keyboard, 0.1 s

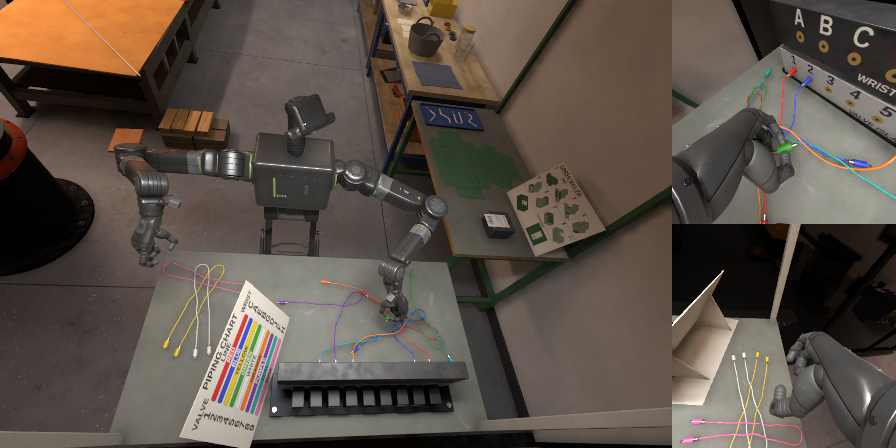R -383 887 442, 31 94 -16, -47 1 -88, 25, tips 16 19 106, 16 74 108, 6 44 74, -10 40 66, -21 39 60. L 363 1105 364, -31 92 -26, -92 -21 33, 2, tips 17 -34 106, 20 -57 108, 7 -45 63, -10 -43 56, -22 -42 50. Base. Camera 2057, 12 81 57, 99 -15 0

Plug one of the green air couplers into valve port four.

L> a3 f4 s14 q4 x2
